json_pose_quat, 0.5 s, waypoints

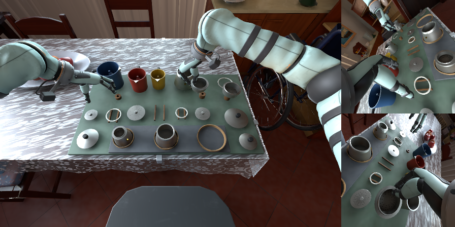R 528 -76 921, -7 -32 -95, 23 92 -33, 0, tips 12 34 104, 15 43 105, 3 43 104. L 472 243 919, 0 0 -100, -50 87 0, 77, tips 13 5 105, 18 -84 105, 3 -84 105. Head 0 49. Camera 154 1 1319, 52 0 -85, 0 -100 0
{"right": {"position": [0.528, -0.076, 0.921], "rotation": [0.016, -0.118, -0.979, 0.164], "gripper": 0.000, "thumb": [0.012, 0.034, 0.104], "index": [0.015, 0.043, 0.105], "middle": [0.003, 0.043, 0.104]}, "left": {"position": [0.472, 0.243, 0.919], "rotation": [0.000, -0.259, 0.966, 0.001], "gripper": 0.077, "thumb": [0.013, 0.005, 0.105], "index": [0.018, -0.084, 0.105], "middle": [0.003, -0.084, 0.105]}, "head": [0.001, 0.856]}

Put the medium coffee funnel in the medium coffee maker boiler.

{"right": {"position": [0.390, 0.040, 0.913], "rotation": [0.041, -0.248, -0.954, 0.160], "gripper": 0.001, "thumb": [0.015, 0.049, 0.098], "index": [0.016, 0.031, 0.100], "middle": [0.003, 0.041, 0.104]}}
